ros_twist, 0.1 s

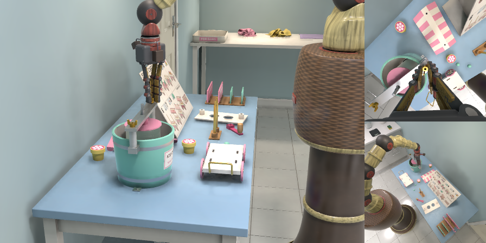R 715 169 243, 0 0 -100, -69 -72 0, 14. Base. Camera 543 1639 662, 4 -94 -33, -100 -5 0

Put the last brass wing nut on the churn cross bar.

twist: {linear: {x: 0.001, y: 0.003, z: 0.000}, angular: {x: 0.01, y: -0.01, z: -2.13}}
gripper: {position: 0.000}
cmd_vel: {linear: {x: 0.000, y: 0.000}, angular: {z: 0.00}}
